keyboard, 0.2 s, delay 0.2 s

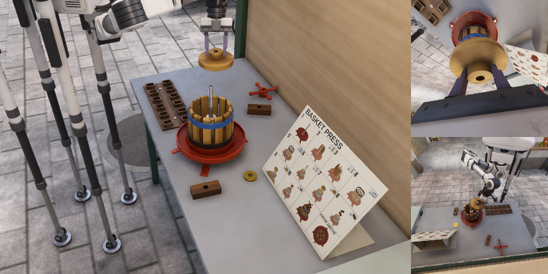R 31 677 1280, -1 92 -39, 100 0 -3, 51. Base. Camera 1798, -1 64 77, 100 1 0

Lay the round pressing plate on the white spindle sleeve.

> a4 f12 x10
